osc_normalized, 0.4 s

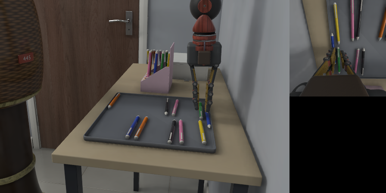R 757 121 52, 6 1 -100, -97 -23 -6, 17. Base. Camera 893 -656 347, -36 87 -34, 92 39 2

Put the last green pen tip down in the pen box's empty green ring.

[-0.027, -0.007, -0.117, 0.035, -0.140, 0.014, 0.74, 0.000, 0.000, 0.000]
